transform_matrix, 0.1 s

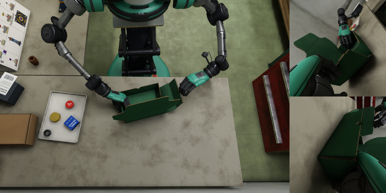R 516 -119 19, 66 10 -74, -15 99 0, 4, tips 16 41 123, 21 59 123, 4 60 124, -13 60 122, -27 61 109. L 450 218 92, 41 -33 -85, -15 89 -42, 34, tips 15 -22 125, 21 -72 126, 3 -71 125, -13 -73 122, -28 -74 109. Base. Camera 831 -54 1111, -33 5 -94, 8 100 3
right matrix: -0.733 -0.147 0.664 0.516 -0.110 0.989 0.098 -0.119 -0.671 -0.001 -0.741 0.019; gripper: 0.004; thumb: 0.016 0.041 0.123; index: 0.021 0.059 0.123; middle: 0.004 0.060 0.124; ring: -0.013 0.060 0.122; little: -0.027 0.061 0.109
left matrix: -0.900 -0.154 0.409 0.450 -0.304 0.893 -0.332 0.218 -0.314 -0.423 -0.850 0.092; gripper: 0.034; thumb: 0.015 -0.022 0.125; index: 0.021 -0.072 0.126; middle: 0.003 -0.071 0.125; ring: -0.013 -0.073 0.122; little: -0.028 -0.074 0.109
base: 0.000 0.000 0.000

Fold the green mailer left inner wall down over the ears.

right matrix: -0.711 -0.158 0.686 0.517 -0.113 0.987 0.110 -0.118 -0.694 0.000 -0.720 0.004; gripper: 0.000; thumb: 0.019 0.071 0.107; index: 0.020 0.049 0.120; middle: 0.004 0.055 0.122; ring: -0.012 0.057 0.120
left matrix: -0.890 -0.151 0.430 0.454 -0.354 0.824 -0.443 0.195 -0.287 -0.546 -0.787 0.081; gripper: 0.044; thumb: 0.015 -0.017 0.124; index: 0.021 -0.076 0.126; middle: 0.004 -0.078 0.125; ring: -0.013 -0.077 0.122; little: -0.028 -0.079 0.109
